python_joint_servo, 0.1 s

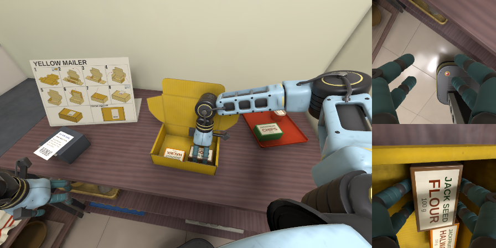R joints 93 59 -113 110 -83 71 84, 397 -225 36, -18 12 -98, -78 59 21, 53, tips 18 -34 131, 19 35 131, -19 35 131, -19 -35 131. L joints 73 73 -82 130 -109 81 -32, 410 249 100, 21 0 -98, -1 -100 0, 53, tips 19 35 131, 19 -34 131, -19 -34 131, -19 34 131. Torso joints 675. Base. Camera 125 -33 575, 61 -28 -74, -42 -91 0
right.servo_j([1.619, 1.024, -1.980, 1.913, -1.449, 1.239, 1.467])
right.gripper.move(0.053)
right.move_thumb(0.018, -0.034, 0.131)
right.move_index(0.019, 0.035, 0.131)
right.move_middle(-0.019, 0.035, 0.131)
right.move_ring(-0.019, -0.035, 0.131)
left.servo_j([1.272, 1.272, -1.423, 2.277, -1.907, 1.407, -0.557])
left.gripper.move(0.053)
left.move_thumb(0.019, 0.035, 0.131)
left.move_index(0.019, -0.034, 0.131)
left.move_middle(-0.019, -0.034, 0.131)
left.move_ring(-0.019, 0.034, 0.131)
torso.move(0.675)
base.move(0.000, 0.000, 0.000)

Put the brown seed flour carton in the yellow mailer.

right.servo_j([1.610, 1.024, -1.984, 1.910, -1.458, 1.228, 1.467])
right.gripper.move(0.055)
right.move_thumb(0.018, -0.037, 0.131)
right.move_index(0.019, 0.037, 0.131)
right.move_middle(-0.019, 0.037, 0.131)
right.move_ring(-0.019, -0.037, 0.131)
left.move_middle(-0.019, -0.035, 0.131)
left.move_ring(-0.019, 0.035, 0.131)
